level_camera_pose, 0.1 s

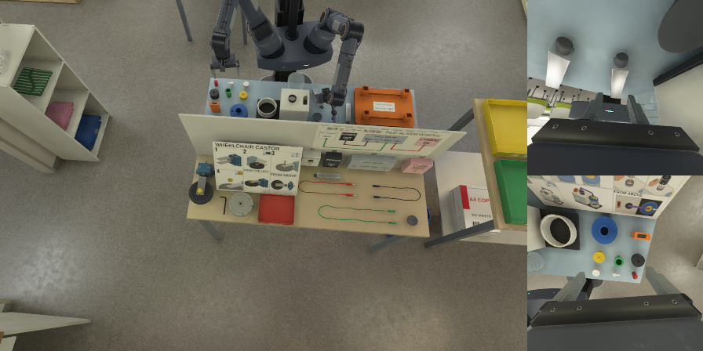R -205 1316 1061, 0 100 0, -99 0 -12, 110. L 307 1511 1070, -20 75 64, -95 0 -30, 44. Base. Camera 1570, -1 93 36, 100 1 0
R449829515500600500401500488110 L577878517480575564405500470044 B500500500

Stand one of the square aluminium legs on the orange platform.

L577880517
